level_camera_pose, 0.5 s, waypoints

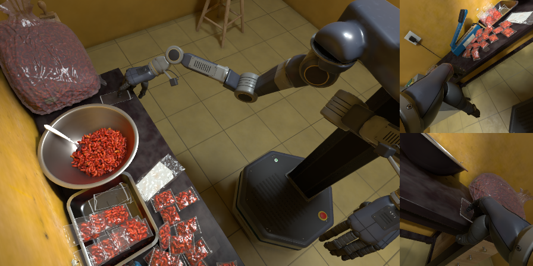R -217 784 615, -41 89 -17, -82 -45 -35, 48, tips 15 4 125, 15 90 126, 6 43 74, -10 40 66, -21 39 60. L 380 592 102, 0 100 0, 84 0 54, 96, tips 15 12 123, 21 -106 124, 4 -106 125, -13 -107 122, -28 -104 102. Camera 1520, 6 86 50, 100 -7 0
R446696404459589483418455465048t500500500i500500500m500500500r500500500l500500500 L595648276500600500584500554096t500500500i500500500m500500500r500500500l500500500

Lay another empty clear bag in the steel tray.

R455698410451584479422446467045i500495500m500500499
